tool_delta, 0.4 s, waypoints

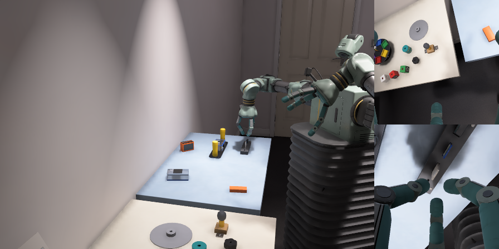R 308 580 1765, -3 100 1, 96 3 -27, 21, tips 0 -19 147, 16 10 146, -16 9 147. L 358 306 1131, -77 63 4, 7 2 100, 142, tips 0 82 147, 71 -41 147, -71 -41 147. Base. Camera 1483, 0 29 96, 100 1 0

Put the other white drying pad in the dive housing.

R500500553497500501501t500500499i500500500m500500500 L500500500500500500500 B500500500
